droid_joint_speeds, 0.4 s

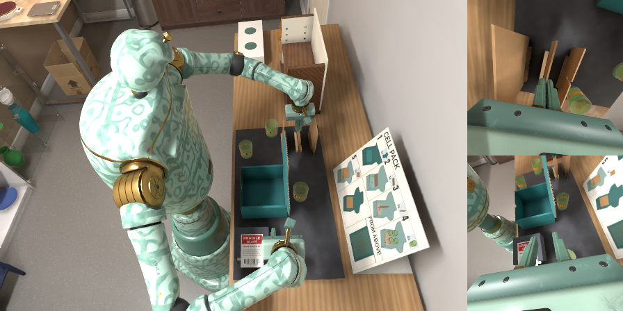R joints 20 60 -18 108 134 -97 -35, 379 -261 238, -1 71 -70, 100 0 -1, 30. L joints 53 36 -61 84 95 -108 -17, 490 240 115, 1 -2 -100, -100 1 -1, 2. Torso joints 491. Base. Camera 351 -621 1158, -10 57 -81, 99 1 -12

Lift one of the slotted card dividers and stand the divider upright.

[-0.16, -0.30, 0.04, 0.25, -0.06, 0.38, 0.00, 0.73, -0.01, 0.50, 0.23, 0.53, 0.60, -0.05, 0.04, 1.00, 0.000, 0.000, 0.000, 0.000]
